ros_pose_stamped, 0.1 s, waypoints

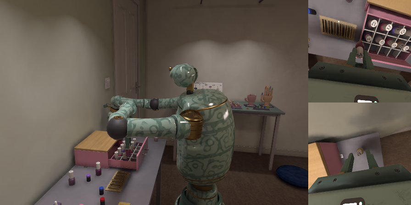R 693 -293 113, 31 1 -95, 2 -100 -1, 37. L 426 90 157, 0 1 -100, 1 -100 -1, 20. Base. Camera 97 1113 661, 17 -96 -23, -98 -18 1
right_pose: {position: {x: 0.6934, y: -0.2929, z: 0.1127}, orientation: {x: -0.987, y: -0.007, z: -0.158, w: 0.006}}
right_gripper: {position: 0.0367}
left_pose: {position: {x: 0.4258, y: 0.0895, z: 0.1565}, orientation: {x: -1.000, y: -0.007, z: -0.001, w: 0.006}}
left_gripper: {position: 0.0197}
base: {forward: 0.0000, left: 0.0000, turn_left: 0.000}

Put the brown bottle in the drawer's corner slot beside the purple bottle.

right_pose: {position: {x: 0.6938, y: -0.2919, z: 0.1108}, orientation: {x: -0.987, y: -0.007, z: -0.160, w: 0.005}}
left_pose: {position: {x: 0.4135, y: 0.0733, z: 0.1507}, orientation: {x: -1.000, y: -0.007, z: 0.001, w: 0.004}}
left_gripper: {position: 0.0000}
base: {forward: -0.0001, left: 0.0000, turn_left: 0.000}
